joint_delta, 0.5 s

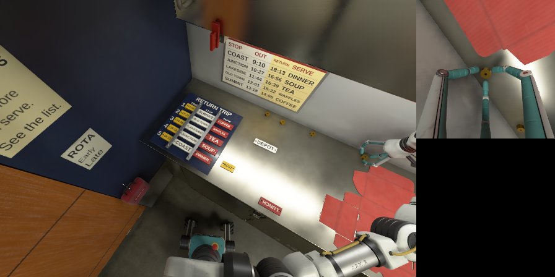R joints 116 70 -91 38 -96 91 52, 593 -746 20, 16 -7 -99, -7 99 -9, 36, tips 0 -25 199, 21 12 199, -21 12 199. Torso joints 200. Base. Camera 215 -5 819, 45 5 -89, 10 -99 -1

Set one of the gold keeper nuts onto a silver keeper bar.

R492501501501505494500498t500502500i499499500m502499500 B500500500
